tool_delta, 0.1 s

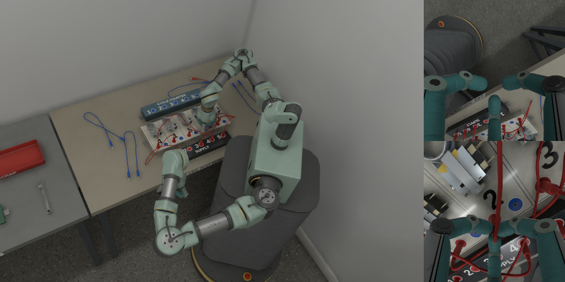R 131 1489 1128, -1 100 0, 76 1 -65, 6, tips 0 -11 132, 8 6 129, -10 6 132. L -2 1354 690, 0 100 0, -91 0 -42, 24, tips 0 20 133, 17 -10 132, -17 -10 133. Base. Camera 1540, 9 81 57, 99 -11 0

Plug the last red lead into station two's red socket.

R500500509500500500502t500500500i502500504m501499500 L499500500500500500501t500500500i500500501m500500500 B500500500
